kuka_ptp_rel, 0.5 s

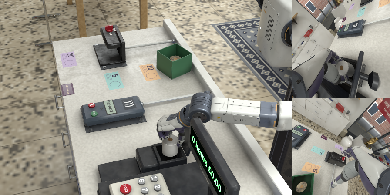R joints 93 53 -58 103 -109 97 -136, 566 -264 383, 0 0 -100, 100 0 0, 96, tips 15 -12 123, 21 106 124, 4 106 125, -13 107 122, -28 104 102. L joints 66 75 -71 94 95 -51 -20, 559 401 129, 0 0 -100, -84 55 0, 33, tips 15 -13 124, 16 -76 125, 6 -45 63, -10 -43 56, -22 -41 51. Torso joints 783. Base. Camera 708 1372 1086, -5 -78 -62, -100 7 0

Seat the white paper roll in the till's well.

R: PTP_REL {A1 -0.06, A2 0.09, A3 0.01, A4 0.06, A5 0.01, A6 -0.06, A7 -0.01}
L: PTP_REL {A1 -2.42, A2 -1.66, A3 -5.20, A4 -2.51, A5 0.29, A6 7.35, A7 -2.49}
L: GRIP(17.2)
L: SET_thumb({thumb_x 2.6, thumb_y 0.3, thumb_z -0.1})
L: SET_little({little_x -0.4, little_y -1.0, little_z 0.0})
